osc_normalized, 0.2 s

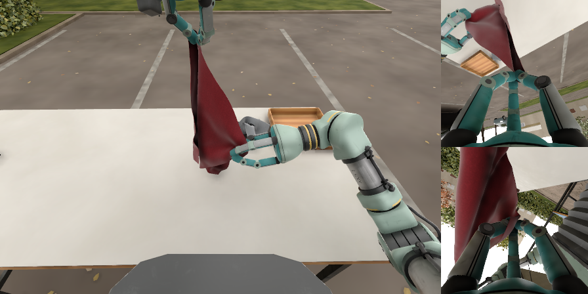R 452 -42 1025, -5 96 -29, -100 -4 4, 0, tips 0 -7 148, 1 7 148, -8 1 149. L 518 40 1272, 43 0 -90, -1 100 0, 0, tips 0 8 148, 4 -2 145, -6 -6 149. Base. Head 0 45. Camera 107 -1 1397, 71 0 -71, 0 -100 0

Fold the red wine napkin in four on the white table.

[-0.025, -0.020, 0.037, -0.125, 0.011, -0.072, 0.88, 0.000, 0.000, 0.000, 0.000, 0.000, 0.000, 0.000, 0.000, 0.000, 0.057, 0.042, -0.021, 0.000, 0.035, -0.001, 0.83, 0.000, 0.000, 0.000, 0.000, 0.000, 0.000, 0.000, 0.000, 0.000, 0.000, 0.000, 0.000, 0.000, 0.000]
